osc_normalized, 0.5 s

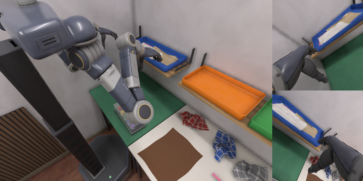R 408 -238 473, 17 -2 -99, 97 -16 17, 96, tips 15 -12 123, 21 106 124, 4 107 126, -13 107 122, -28 104 102. L 448 152 473, 17 -4 -99, -96 22 -17, 96, tips 15 12 123, 21 -106 124, 4 -106 125, -13 -107 122, -28 -105 102. Base. Camera -116 -655 915, 50 52 -69, 67 -74 -6

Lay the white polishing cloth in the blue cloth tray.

done
